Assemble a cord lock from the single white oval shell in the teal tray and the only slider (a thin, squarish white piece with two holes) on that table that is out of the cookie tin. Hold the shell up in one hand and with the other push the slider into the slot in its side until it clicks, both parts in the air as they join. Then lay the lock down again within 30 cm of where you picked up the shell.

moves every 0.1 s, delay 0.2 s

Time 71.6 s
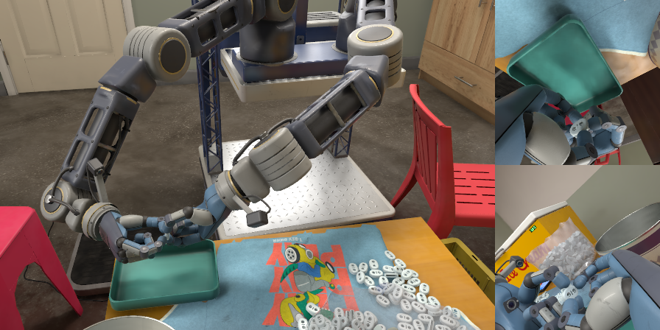C532 R467603366600500505505500400008t512524591i515553592m505538552r491536546e454554441 L464602367406502466509405470005t514474590i516450591m506462553r492464548e558556439

Rt502506497i501493496
Rt500502499i500497499
Rt499499500i500501500
Rt499496500i500503500
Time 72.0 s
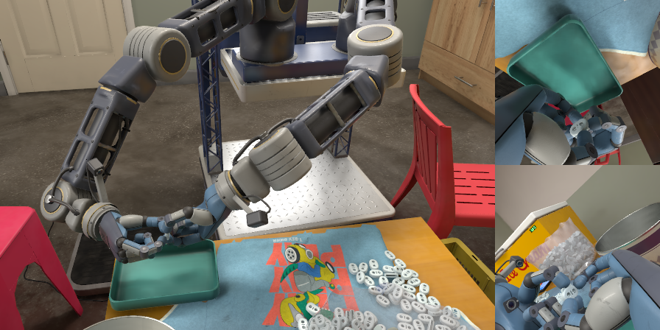C532 R467603366600500505505500400008t512524591i515553592m505538552r491536546e454554441 L464602367406502466509405470005t514474590i516450591m506462553r492464547e558556439

Rt499494500i499505500
Rt500492500i499512499m500499504r500499504
Rt501494500i499509499m500500506
Ri500505499m500501506r500499504
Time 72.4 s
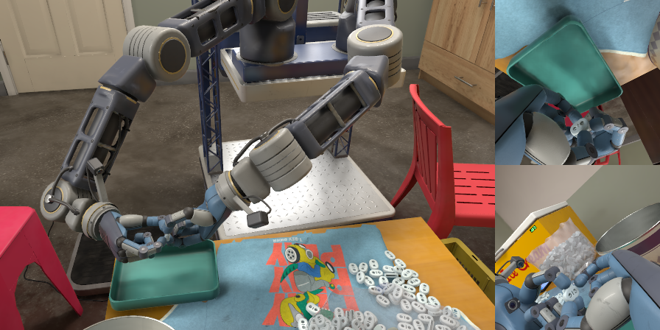C532 R467603366600500505505500400017t511519590i514559592m505537553r491536547e454554441 L464603366406502466509405470005t514474590i516450591m506462553r492464547e558556439

Rt502498500m500500505r500499505
Rm500499504
Rm500499503r500499504
R498498501m500500502
